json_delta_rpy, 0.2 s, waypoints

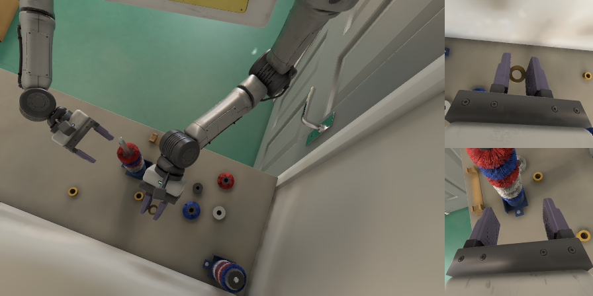R 229 -210 127, 33 77 -55, 92 -40 0, 67. L 383 -36 157, 79 -29 -55, -34 -94 0, 25. Base. Camera 459 55 841, -36 9 -93, -9 99 13

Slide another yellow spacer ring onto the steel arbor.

{"right": {"position": {"x": -0.1, "y": -9.2, "z": -14.0}, "rotation": {"roll": -0.3, "pitch": 0.0, "yaw": 0.0}}, "left": {"position": {"x": -27.7, "y": -17.9, "z": 40.0}, "rotation": {"roll": 0.0, "pitch": 0.0, "yaw": -2.0}, "grip": 0.25}, "base": {"forward": 0.1, "left": 0.0, "turn_left": 0.0}}
